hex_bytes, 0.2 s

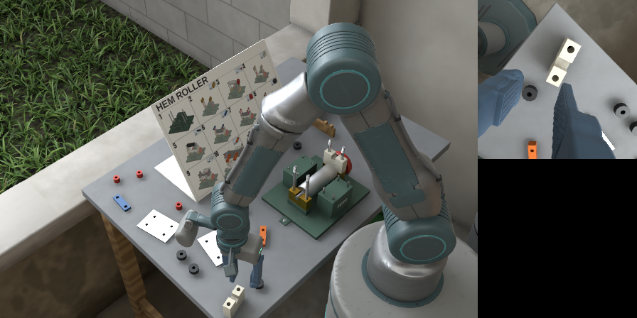R -40 1084 694, 1 100 2, -94 1 35, 36. Base. Camera 1189, -2 72 70, 100 3 0

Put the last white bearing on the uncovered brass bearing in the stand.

8D28368B780080080099E800800800
